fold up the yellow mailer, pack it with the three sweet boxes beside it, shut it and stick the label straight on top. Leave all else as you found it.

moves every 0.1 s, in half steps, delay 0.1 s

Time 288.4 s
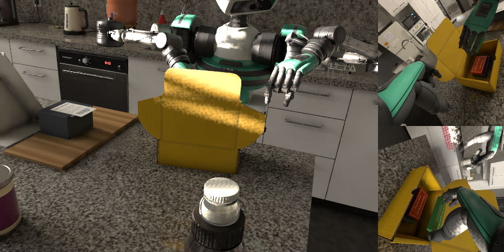C523 R512585472486584447596497471084t515498624i522597625m504596625r487591621l472606600e435549562 L566569463479597485578526557043t515493624i515414626m506456574r490460566l479461560e666552522

R526506493501478498500
R516504495500486500500
hold
R502500501
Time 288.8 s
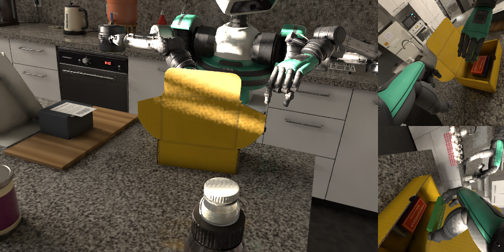C523 R518586470497584446599496488084t515498624i522597625m504596625r487591621l472606600e438551557 L565569463479597485578526557043t515493624i515414626m506456574r490460566l479461560e666552522

hold
Rt499512501i498491501m501497500
R500510500
R500532500
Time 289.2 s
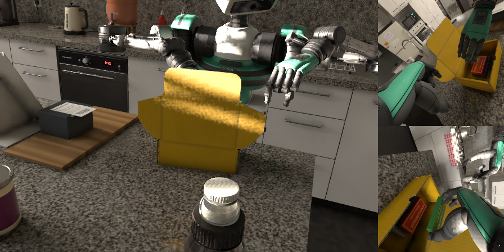C523 R519586470497584446599496488084t514498624i522597625m504596625r487591621l472606600e438551557 L565569463479597485578526557043t515493624i515414626m506456574r490460566l479461560e666552522

R500550500e497514501
R501558498e497516501
R500552500
R500540500
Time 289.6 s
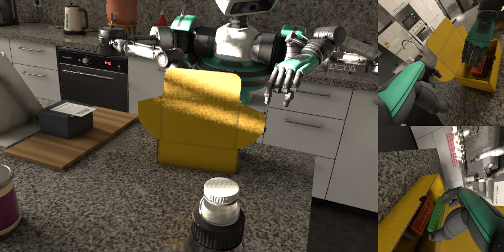C523 R519596470497584446599496488084t513498624i521597625m504595625r487591621l472606600e438554557 L566569463479597485578526557043t515493624i515414626m506456574r490460566l479461560e666552522

R499532502
R502526501
R500518500
R500508500
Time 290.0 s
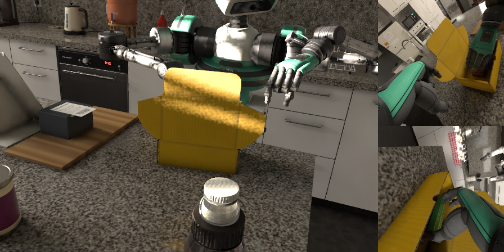C523 R519604470497584446599496488084t513498624i521597625m504596625r487591621l472606600e438558557 L565569463479597485578526557043t515493624i515414626m506456574r490460566l479461560e666552522

hold
hold
Rt501509501i499494501m501498501 Lt500496500i500502500
Rt500503500i500498500m500499500 Lt500491500i500508500
Rt500499500i500501500m500501500 Lt500487500i500511500
